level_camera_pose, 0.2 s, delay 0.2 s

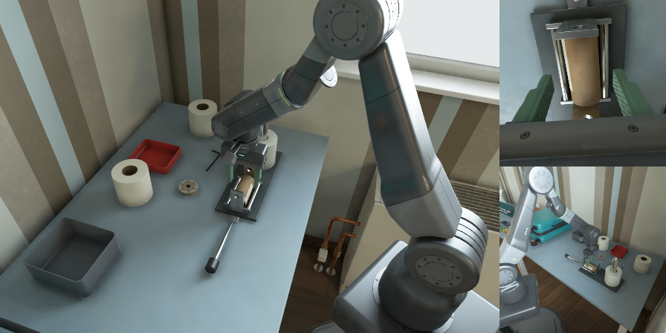R 7 691 709, 0 100 0, -95 0 30, 64. Camera 1530, 2 67 74, 100 -4 0
R502673427500600500405500530064

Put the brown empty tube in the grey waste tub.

R502682427500600500405500530064
